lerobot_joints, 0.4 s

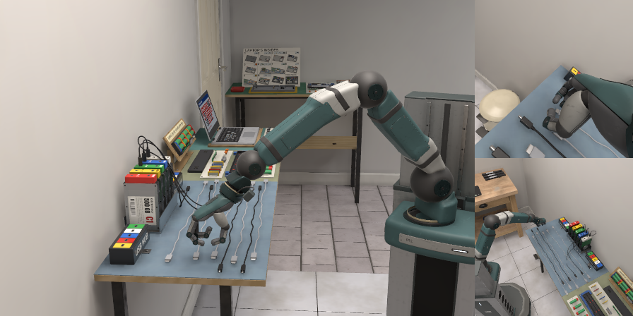R joints 46 31 95 16 16, 523 -441 54, 15 8 -98, 52 -85 1, 6, tips 18 32 106, 18 62 108, 6 44 75. Torso joints 494. Base. Camera 1588 312 681, -81 -50 -29, -52 85 -2
{"j1.pos": 45.7, "j2.pos": 30.5, "j3.pos": 94.9, "j4.pos": 15.9, "j5.pos": 16.1, "grip.pos": 6, "thumb_x.pos": 18.0, "thumb_y.pos": 32.0, "thumb_z.pos": 106.4, "index_x.pos": 18.1, "index_y.pos": 62.4, "index_z.pos": 107.9, "middle_x.pos": 6.3, "middle_y.pos": 43.9, "middle_z.pos": 74.6, "t1.pos": 494.2, "forward.pos": 0.0, "left.pos": 0.0, "turn_left.pos": 0.0}

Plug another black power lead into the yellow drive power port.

{"j1.pos": 45.6, "j2.pos": 30.3, "j3.pos": 95.8, "j4.pos": 15.3, "j5.pos": 17.0, "grip.pos": 7, "thumb_x.pos": 18.3, "thumb_y.pos": 31.6, "thumb_z.pos": 106.3, "index_x.pos": 18.0, "index_y.pos": 62.4, "index_z.pos": 108.0, "middle_x.pos": 6.3, "middle_y.pos": 44.0, "middle_z.pos": 74.8, "t1.pos": 494.2, "forward.pos": 0.1, "left.pos": 0.0, "turn_left.pos": 0.0}
